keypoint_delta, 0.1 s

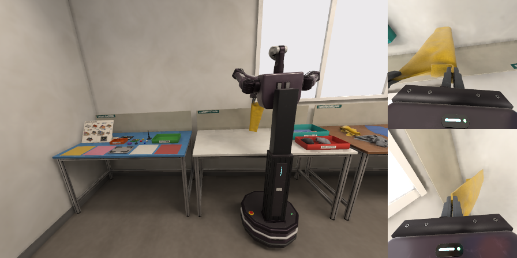R 840 282 1860, -12 74 66, -28 62 -74, 3. L 698 276 1875, 1 87 49, -96 -12 25, 5. Base. Camera 1512, -2 29 96, 100 6 0

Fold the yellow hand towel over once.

R498520473498502496500497503 L496519474502501498493501501 B500500500
